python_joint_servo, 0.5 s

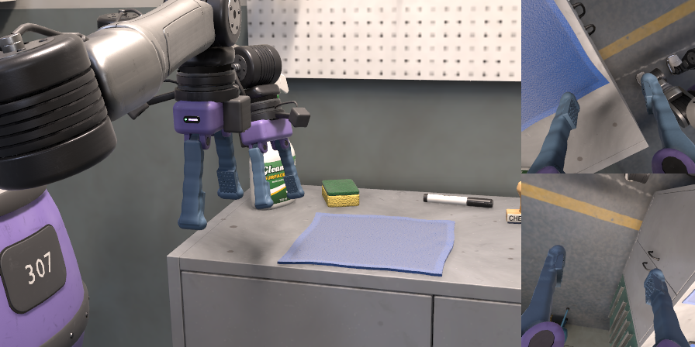R joints 101 5 -82 97 -78 97 -86, 373 50 221, 0 0 -100, 0 100 0, 100. L joints 69 105 -72 131 -85 69 12, 333 426 119, 23 -16 -96, -26 -96 9, 80. Torso joints 243. Camera 709 -754 485, -31 91 -26, 95 32 -3
right.servo_j([1.762, 0.084, -1.434, 1.692, -1.361, 1.696, -1.506])
right.gripper.move(0.100)
left.servo_j([1.204, 1.827, -1.261, 2.279, -1.492, 1.198, 0.207])
left.gripper.move(0.080)
torso.move(0.243)

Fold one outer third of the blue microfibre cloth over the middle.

right.servo_j([1.761, 0.084, -1.435, 1.691, -1.362, 1.696, -1.507])
left.servo_j([1.147, 1.850, -1.305, 2.445, -1.932, 1.140, 1.201])
left.gripper.move(0.065)
